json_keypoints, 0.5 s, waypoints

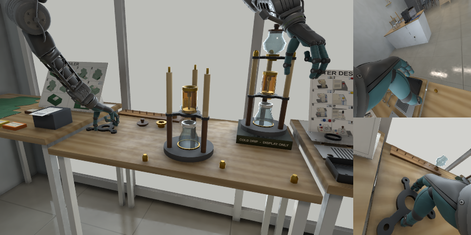R -226 -133 753, 0 2 -100, -24 97 2, 88, tips 15 -4 124, 24 96 126, 7 101 125, -10 40 66. L 449 327 1073, 0 -1 -100, -100 1 0, 69, tips 15 -5 125, 24 -89 126, 6 -89 125, -10 -40 66. Base. Camera 859 -290 1146, -84 44 -32, 46 89 1
{"right": {"points": [-225.3, -135.0, 873.4, -212.9, -185.1, 752.4, -238.7, -80.5, 754.4], "thumb": [14.9, -4.4, 124.0], "index": [24.0, 95.9, 125.8], "middle": [6.6, 100.7, 125.2], "ring": [-9.8, 40.1, 65.8]}, "left": {"points": [449.6, 327.6, 1193.5, 404.7, 327.0, 1073.6, 494.1, 326.5, 1073.4], "thumb": [15.0, -4.7, 124.6], "index": [24.1, -89.3, 125.7], "middle": [6.3, -88.9, 125.3], "ring": [-9.9, -40.3, 66.0]}, "base": [0.0, 0.0, 0.000]}

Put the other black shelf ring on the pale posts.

{"right": {"points": [-225.0, -135.8, 872.4, -215.7, -173.7, 751.6, -235.4, -93.4, 753.2], "thumb": [14.7, 3.5, 124.3], "index": [24.0, 86.8, 125.2], "middle": [6.5, 92.3, 125.0], "ring": [-9.8, 40.1, 65.9]}, "left": {"points": [449.9, 327.5, 1193.6, 405.0, 326.9, 1073.6, 494.3, 326.4, 1073.5], "thumb": [15.1, -4.8, 124.6], "index": [24.0, -89.7, 125.6], "middle": [6.3, -89.4, 125.3], "ring": [-9.9, -40.3, 66.1]}, "base": [0.1, 0.1, 0.000]}
